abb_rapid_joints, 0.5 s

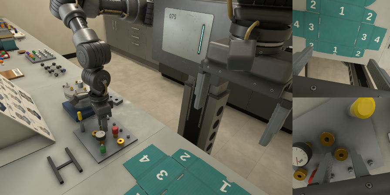R joints 102 7 -125 107 -55 3 18, 460 -84 34, 0 1 -100, -18 -98 -1, 35. L joints -26 139 40 121 -67 37 157, 424 345 323, 0 0 -100, 0 -100 0, 110. Torso joints 753. Base. Camera 697 438 517, -56 -63 -53, -76 65 3
T_ROB_R: MoveAbsJ [102.2,6.8,-124.6,106.9,-54.7,2.8,17.5], vmax, fine, tool0;
T_ROB_R: g_MoveTo 35.4;
T_ROB_L: MoveAbsJ [-26.2,139.2,40.3,120.7,-67.1,37.3,156.9], vmax, fine, tool0;
T_ROB_L: g_MoveTo 110.0;
Set_torso [752.9];
Set_base [0.0,0.0,0.0];

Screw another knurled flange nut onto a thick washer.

T_ROB_R: MoveAbsJ [101.3,6.5,-125.0,106.1,-54.5,2.2,17.1], vmax, fine, tool0;
T_ROB_R: g_MoveTo 0.4;
T_ROB_L: MoveAbsJ [-26.2,139.2,40.3,120.6,-67.1,37.3,156.8], vmax, fine, tool0;
